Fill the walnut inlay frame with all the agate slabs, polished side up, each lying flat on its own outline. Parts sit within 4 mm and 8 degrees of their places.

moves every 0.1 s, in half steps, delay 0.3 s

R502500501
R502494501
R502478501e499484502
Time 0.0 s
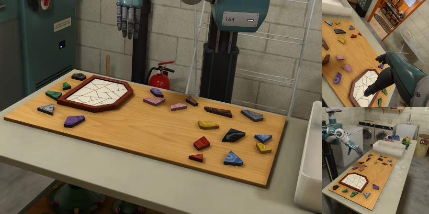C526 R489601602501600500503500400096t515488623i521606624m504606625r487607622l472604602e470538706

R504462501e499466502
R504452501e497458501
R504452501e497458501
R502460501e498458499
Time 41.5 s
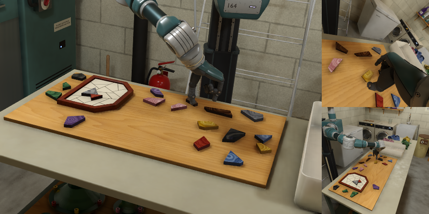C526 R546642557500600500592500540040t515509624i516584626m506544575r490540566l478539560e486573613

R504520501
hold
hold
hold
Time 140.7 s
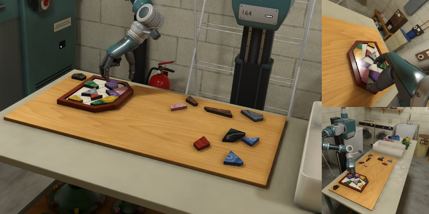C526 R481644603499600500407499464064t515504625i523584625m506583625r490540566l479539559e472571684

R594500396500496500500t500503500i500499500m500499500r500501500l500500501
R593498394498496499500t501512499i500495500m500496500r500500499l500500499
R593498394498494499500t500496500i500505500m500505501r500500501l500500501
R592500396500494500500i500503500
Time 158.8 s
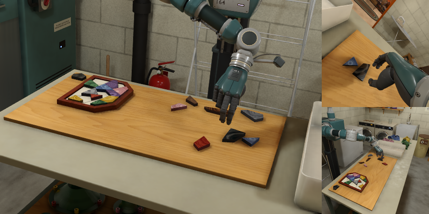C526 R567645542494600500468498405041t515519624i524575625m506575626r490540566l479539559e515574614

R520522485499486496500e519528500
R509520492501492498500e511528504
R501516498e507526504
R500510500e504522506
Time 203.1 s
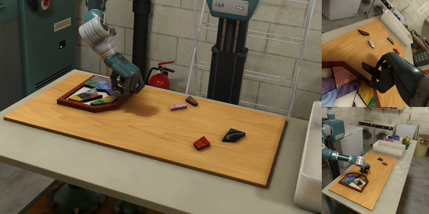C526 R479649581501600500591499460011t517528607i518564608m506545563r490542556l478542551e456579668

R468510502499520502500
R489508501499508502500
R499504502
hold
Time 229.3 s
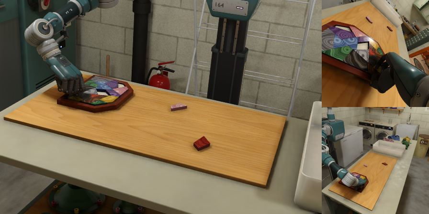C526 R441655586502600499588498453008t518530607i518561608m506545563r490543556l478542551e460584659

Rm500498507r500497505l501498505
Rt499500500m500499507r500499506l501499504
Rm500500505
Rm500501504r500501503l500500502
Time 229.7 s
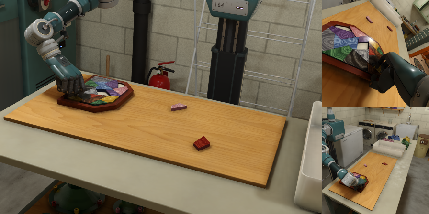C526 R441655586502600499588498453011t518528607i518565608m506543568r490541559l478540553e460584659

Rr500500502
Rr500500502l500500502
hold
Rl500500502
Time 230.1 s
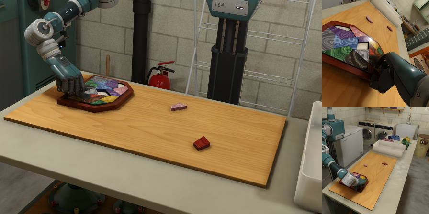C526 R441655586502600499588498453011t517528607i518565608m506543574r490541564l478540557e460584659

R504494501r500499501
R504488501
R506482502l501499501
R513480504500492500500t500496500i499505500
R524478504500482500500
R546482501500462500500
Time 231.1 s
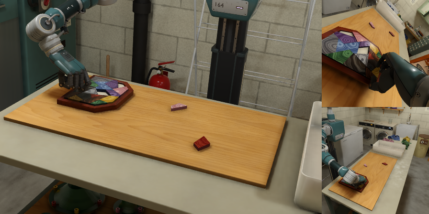C526 R447650586502600499596498471017t517524607i517570608m506544574r490540566l479539560e461582657

R622498501500392500500
R622498501502392501500e548488438
R622498501502394501500e551488435
R622498501500394500500e552490439
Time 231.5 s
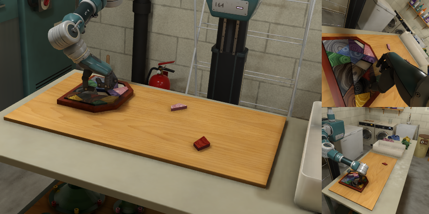C526 R470650585502600500591498541018t517524607i517570608m506544574r490540566l479539560e468581646

R622498501500394500500e558488441
R621498498500394500500e567472440
R620502500500396500500e573470440
R609510501500404500500e570482450
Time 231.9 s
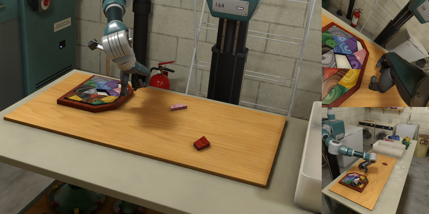C526 R496650585501600501534499594018t517524607i517570608m506544574r490540566l479539560e478577634

R592516501500418500500
R567518501500440500500
R544520502500462500500
R523518501500482500500
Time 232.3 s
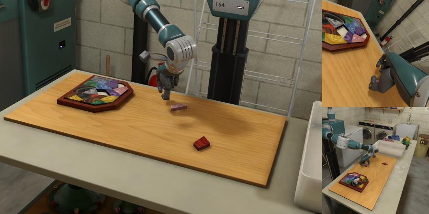C526 R520651585500600501462499593018t517524607i517570608m506544574r490540566l479539560e492573623

R510512501500494500500
R503506499
R502502501
hold
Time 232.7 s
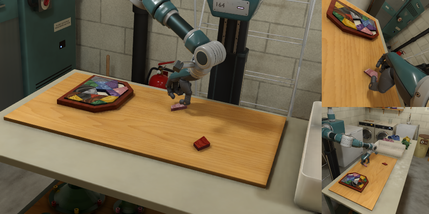C526 R528655585500600501441499580018t517524607i517570608m506544574r490540566l479539560e497574620

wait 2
R503502503
R503508503
R503514503498500499500
R503516503
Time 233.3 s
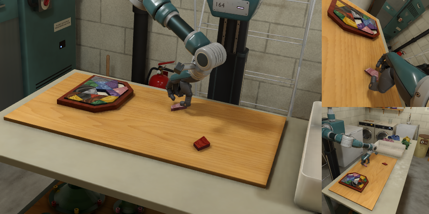C526 R528656585500600501441499581018t517524607i517570608m506544574r490540566l479539560e497575620

R503514503
R502510501
hold
hold
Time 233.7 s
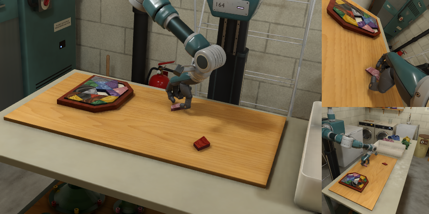C526 R528659585500600500441500581018t517524607i517570608m506544574r490540566l479539560e497576621

Rt500503500i500497500
Rt500505500i500495500
Ri500495500
Ri501495500
Ri501495500
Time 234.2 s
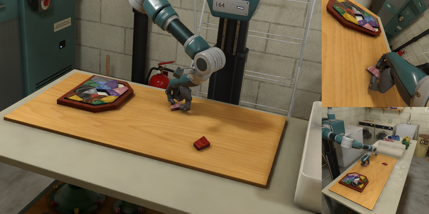C526 R528660585500600500441500581016t517526607i517569608m506544574r490540566l479539560e497577620

Rt500501500i501495500
Rt500499499i500498499l500500499
Rt500503497i500496497m500500498r500500498l500500498
Rt501506497i501494496m500500497r500500497l501500497
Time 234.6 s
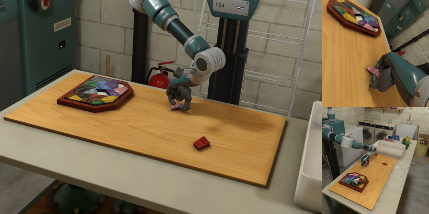C526 R528660585500600500441500581010t517529607i518564609m506544574r490540566l479539560e497577620

Ri501495497m500500497r500500497
Rt500507498i501492497m500500497r500500497l501501497
Rt500507497m500500497r500500497
Rm500500497r500500497l500500498
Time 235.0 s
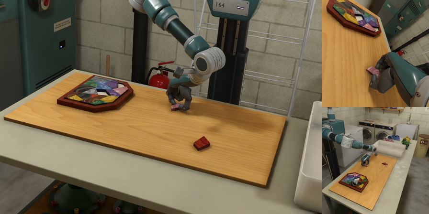C526 R528660585500600500441500581010t518529606i518564608m506544572r490540564l479539558e497577620

Rm500500497r500500497l500500498
hold
Rm500500497r500501497l500501498
R501502503
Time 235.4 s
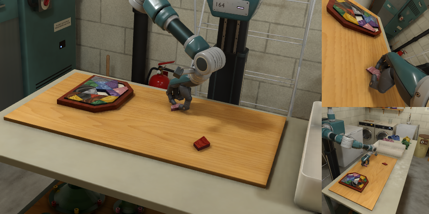C526 R528660585500600500441500581010t518529607i518564608m506544568r490540561l479539555e497577620

Rm500500497l500501498
hold
Rm500501498r500501499l500501499
hold
R502498501
R502494501t500506497r499501499
R502482501
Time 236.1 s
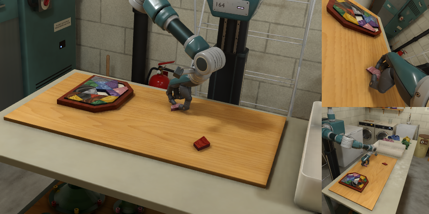C526 R528660585500600500441500581010t518529607i518564608m507544563r490541557l478541551e497577621

R503468503500502500500
R495460509500510500500
R480458515500524500500
R462464525500546500500e456470523
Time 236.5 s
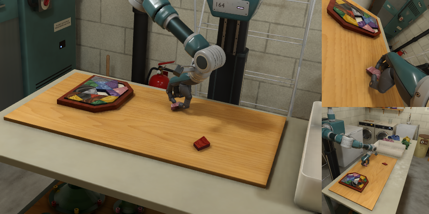C526 R528656585500600500441500581010t518529607i518564608m507545563r490542556l478541551e496575621

R443476538500570500500e437470538
R427486547500588500500e418486557
R421494552501596498500e408498574
R420500556501596498500
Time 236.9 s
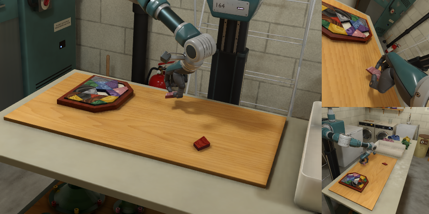C526 R520649590500600500469500595010t518529607i518564608m507545563r490542556l478541551e487569626

R423500554500596500500
R423500552500598500500e416512613
R421502552500598500500
R423504552500594500500
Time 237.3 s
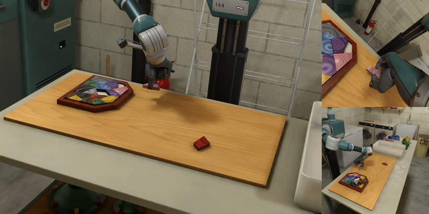C526 R502649601501600500539500592010t518529607i518564608m507545563r490542556l478541551e468569645

R429508548500586500500i502491496r500501499
R445512538500570500500
R465512524500546500500
R485510512500524500500
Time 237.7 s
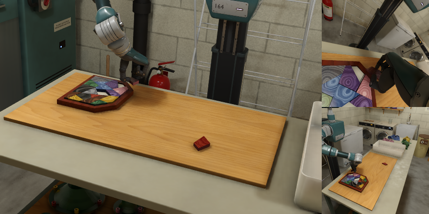C526 R486650612501600499589500546010t518529607i518564608m507545563r490542556l478541551e454571671

R496508505
hold
hold
hold
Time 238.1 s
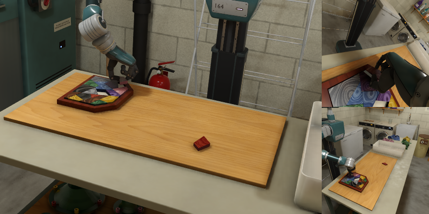C526 R481652615501600499597499525010t518529607i518563608m507545563r490543556l478541551e452572679

R502500501501502503500
R501502498501504504500
R501504498501504503500
R503506499
R502508501500502500500
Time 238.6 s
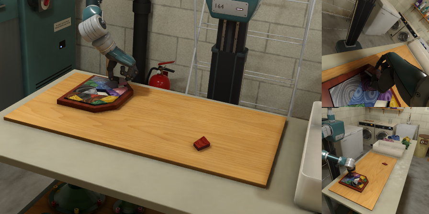C526 R480653615499600500597501524010t518529607i518563608m507545563r490543556l478541551e452572679

R502508501
R501506503
R504506501
hold
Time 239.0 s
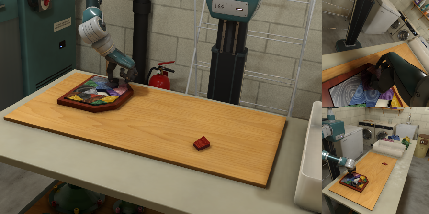C526 R480654614499600500597501522010t518529607i518563608m507545563r490543556l478541551e452573678

R502502501t500505498i501493497
Rt500502499i500498499
Rt500499500i500501500
Rt500498500
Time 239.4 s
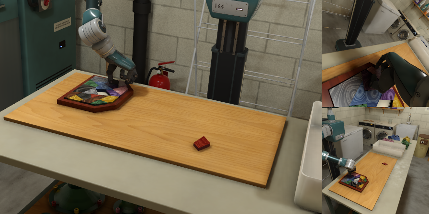C526 R480655614499600500597501522010t518529607i518563609m507545563r490543556l478541551e452573678

Rt500497500i500502500
Ri500503500
Rt500497501
Ri500501500
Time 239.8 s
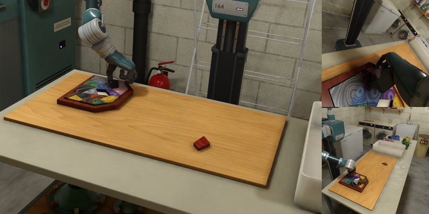C526 R480656614499600500597501522013t518527606i518566609m507545563r490543556l478541551e452573678

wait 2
R502498501
R502494501
R504486501
R506480500t499497500i499504500m500499503r500499502l500499502
R511478491499504502500t499493500i499508499m500499507r500499503l501497503
R518478477500508500500t499494500i499507499m500498507r500498507l501498505
